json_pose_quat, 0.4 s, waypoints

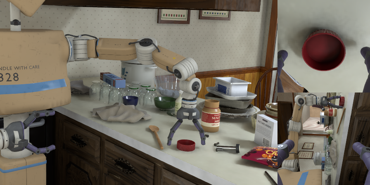R 370 -31 148, 0 100 0, 0 0 -100, 100, tips 0 -58 146, 0 58 147. L 453 525 28, 1 0 -100, 51 86 0, 126, tips 0 71 146, 0 -71 147. Camera 1432 -561 527, -75 63 -21, 64 77 4
{"right": {"position": [0.370, -0.031, 0.148], "rotation": [0.708, -0.706, -0.001, 0.000], "gripper": 0.100, "thumb": [0.000, -0.058, 0.146], "index": [0.000, 0.058, 0.147]}, "left": {"position": [0.453, 0.525, 0.028], "rotation": [0.003, 0.267, 0.964, 0.001], "gripper": 0.126, "thumb": [0.000, 0.071, 0.146], "index": [0.000, -0.071, 0.147]}}

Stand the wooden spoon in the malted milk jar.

{"right": {"position": [0.370, -0.032, 0.148]}, "left": {"position": [0.416, 0.514, 0.076], "rotation": [0.039, 0.274, 0.961, -0.014], "gripper": 0.107, "thumb": [0.000, 0.060, 0.146], "index": [0.000, -0.059, 0.147]}}
